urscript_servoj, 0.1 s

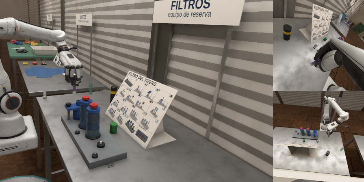R joints -28 -18 118 -69 104 69, 422 46 159, -1 1 -100, 35 -94 -1, 3, tips 21 53 177, 34 77 179, 9 78 178, -14 61 79, -31 59 73. Torso joints 378. Base. Camera 83 -1154 507, 53 79 -29, 84 -53 9
servoj([-0.4912, -0.3187, 2.0673, -1.1982, 1.8228, 1.2097])
rq_move(250)
set_thumb([0.021, 0.053, 0.177])
set_index([0.034, 0.077, 0.179])
set_middle([0.009, 0.078, 0.178])
set_ring([-0.014, 0.061, 0.079])
set_little([-0.031, 0.059, 0.073])
set_torso([0.378])
set_base([0.000, 0.000, 0.0000])

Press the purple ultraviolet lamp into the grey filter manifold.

servoj([-0.3678, -0.3619, 2.0412, -1.2129, 1.8070, 1.0797])
rq_move(255)
set_thumb([0.024, 0.067, 0.173])
set_index([0.032, 0.069, 0.176])
set_middle([0.008, 0.072, 0.176])
set_little([-0.030, 0.059, 0.073])
